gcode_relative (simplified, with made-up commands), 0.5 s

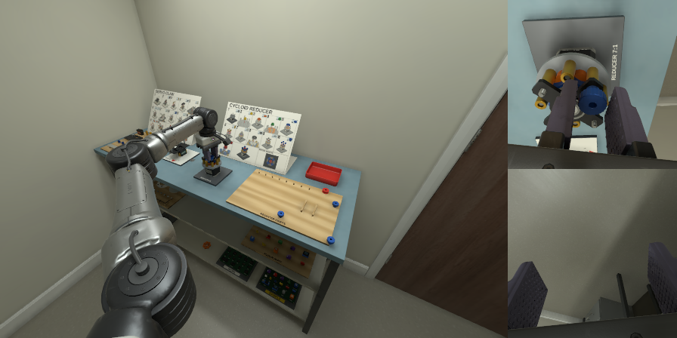R 377 -427 292, 0 0 -100, 0 -100 0, 94. L 58 850 135, 0 0 -100, -75 -66 0, 29. Base. Head 84 35. Camera 169 88 582, 9 82 -57, 99 -10 0

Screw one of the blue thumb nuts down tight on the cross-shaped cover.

T2 G91 G1 X-0.2 Y-0.1 Z0.1 A0.0 B-0.1 C64.1 S28.7
